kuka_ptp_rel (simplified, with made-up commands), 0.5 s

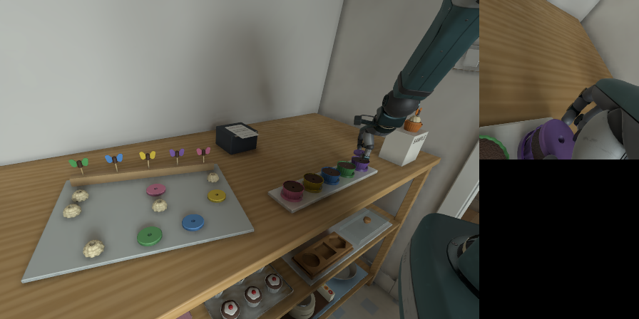R joints 78 39 107 -3 0, 194 -569 879, 0 1 -100, 20 -98 -1, 26, tips 16 18 107, 17 75 107, 6 44 64. Torso joints 636. Base. Camera 268 265 1213, 36 -81 -47, -90 -44 7

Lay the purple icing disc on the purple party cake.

PTP_REL {A1 0.58, A2 0.55, A3 -0.19, A4 -0.92, A5 -0.35}
GRIP(11.5)
